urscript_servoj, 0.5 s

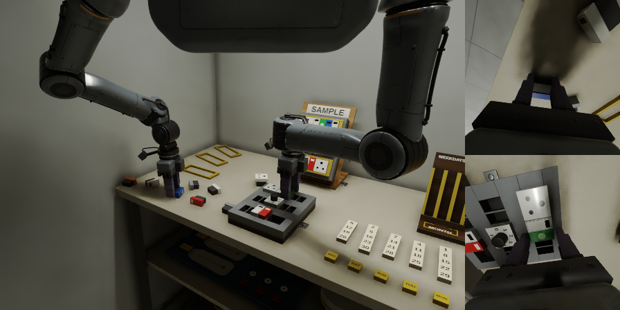R joints -7 5 -41 98 60 -89 100, 311 -99 56, 0 0 -100, 87 -49 1, 55. L joints 26 48 -63 88 -59 -33 12, 355 290 16, -1 -4 -100, 99 -13 -1, 35. Torso joints 595. Base. Camera -560 -12 500, 93 10 -35, 10 -99 -1
servoj([-0.1216, 0.0949, -0.7087, 1.7179, 1.0480, -1.5559, 1.7526]) # right
rq_move(107) # right
servoj([0.4597, 0.8371, -1.0982, 1.5344, -1.0327, -0.5828, 0.2065]) # left
rq_move(161) # left
set_torso([0.595])
set_base([0.000, 0.000, 0.0000])

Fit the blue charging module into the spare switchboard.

servoj([0.0081, 0.2416, -0.9171, 1.8345, 1.0821, -1.7079, 1.8704]) # right
rq_move(93) # right
servoj([0.4569, 0.9059, -1.0374, 1.6759, -1.0906, -0.5275, 0.3050]) # left
rq_move(188) # left
set_base([0.000, 0.000, 0.0003])
